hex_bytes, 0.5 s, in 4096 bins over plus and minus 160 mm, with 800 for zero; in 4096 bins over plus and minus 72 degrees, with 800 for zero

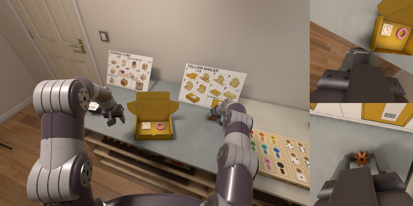R 418 752 639, -1 92 40, 100 1 2, 70. L -200 599 478, 10 98 17, 99 -10 0, 40. Base. Camera 773, 0 69 72, 100 0 0

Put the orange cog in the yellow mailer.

7FF7FF8008027FD80163A800800800800800800921800800800
